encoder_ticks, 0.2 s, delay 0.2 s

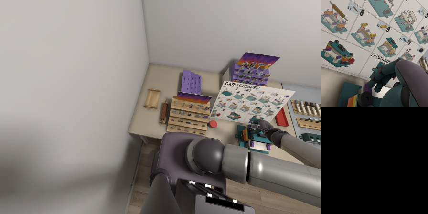R joints 100 61 39 109 -3 -1 -64, 320 -385 113, 0 0 -100, 95 -31 0, 28, tips 11 24 124, 24 67 125, 6 67 125, -10 40 66, -22 39 60. Torso joints 867. Base. Camera 0 162 881, 42 8 -90, 19 -98 0
3187,2745,2491,3288,2019,2037,1323,28,11,24,124,24,67,125,6,67,125,-10,40,66,-22,39,60,867,0,0,2048

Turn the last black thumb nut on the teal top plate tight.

3235,2741,2502,3337,1993,2019,1318,26,16,27,124,24,66,125,6,67,125,-10,40,66,-21,39,60,867,0,0,2048
